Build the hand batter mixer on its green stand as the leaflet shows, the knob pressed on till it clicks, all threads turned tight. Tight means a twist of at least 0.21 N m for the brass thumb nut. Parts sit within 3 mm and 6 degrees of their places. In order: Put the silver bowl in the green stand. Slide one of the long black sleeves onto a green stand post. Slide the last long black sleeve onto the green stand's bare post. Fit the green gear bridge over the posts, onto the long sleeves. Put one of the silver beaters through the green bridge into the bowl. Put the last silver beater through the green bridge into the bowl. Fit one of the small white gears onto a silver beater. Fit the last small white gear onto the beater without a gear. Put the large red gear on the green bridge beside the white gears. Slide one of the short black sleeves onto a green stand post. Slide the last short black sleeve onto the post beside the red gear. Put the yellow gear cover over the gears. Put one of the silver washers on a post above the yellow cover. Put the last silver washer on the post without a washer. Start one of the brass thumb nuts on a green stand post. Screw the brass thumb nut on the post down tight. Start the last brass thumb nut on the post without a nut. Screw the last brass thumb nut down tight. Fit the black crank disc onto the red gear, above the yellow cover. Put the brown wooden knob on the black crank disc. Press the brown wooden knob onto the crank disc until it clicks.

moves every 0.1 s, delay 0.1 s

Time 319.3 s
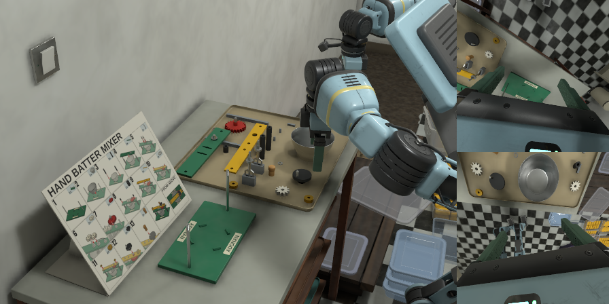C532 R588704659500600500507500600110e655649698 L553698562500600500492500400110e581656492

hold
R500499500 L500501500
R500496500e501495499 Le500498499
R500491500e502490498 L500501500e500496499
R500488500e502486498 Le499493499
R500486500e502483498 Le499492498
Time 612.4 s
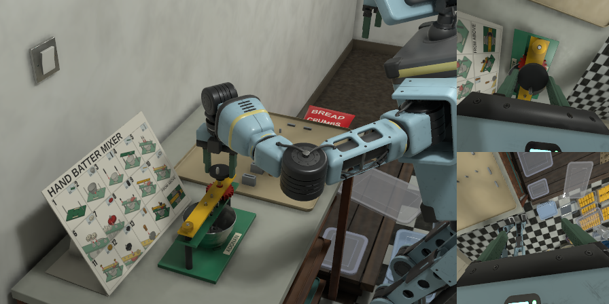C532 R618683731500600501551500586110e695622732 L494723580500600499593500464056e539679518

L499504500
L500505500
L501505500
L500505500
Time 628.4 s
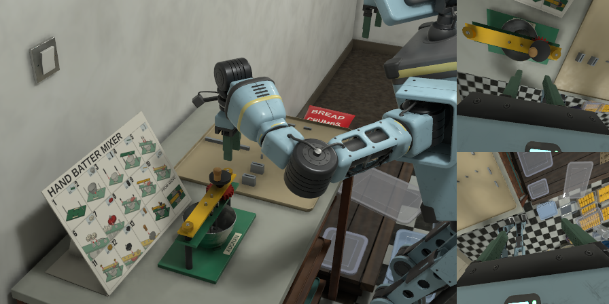C532 R618682731500600501551500586110e695623732 L504703574499600499538501593051e542674512

L512493499
hold
hold
hold
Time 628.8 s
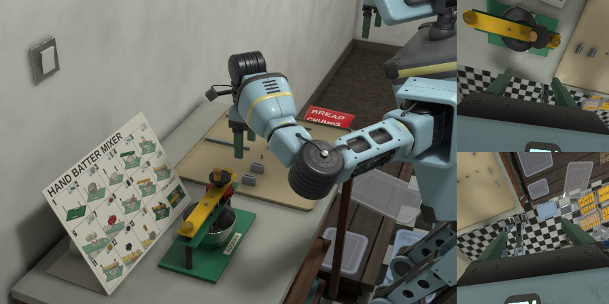C532 R618683731500600501551500586110e695623732 L510699573500600499538501593080e544672510

L500500500
hold
hold
hold
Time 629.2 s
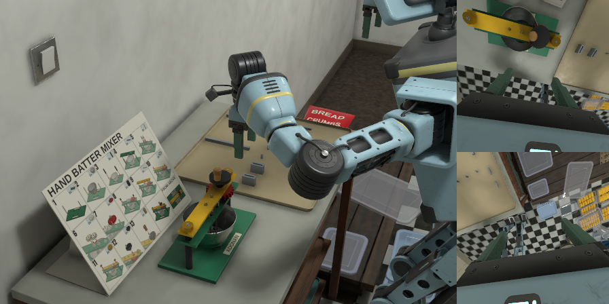C532 R618683731500600501551500586110e695623732 L510699573500600499538501593080e544672510

hold
hold
hold
hold
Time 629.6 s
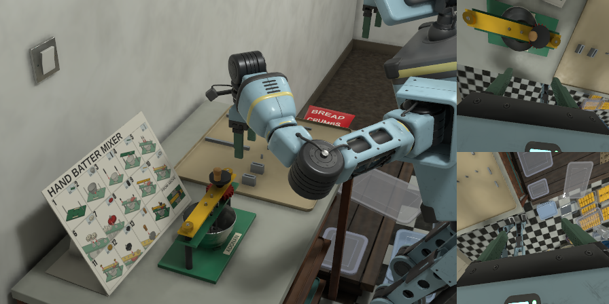C532 R618683731500600501551500586110e695623732 L510699573500600499538501593080e544672510

done
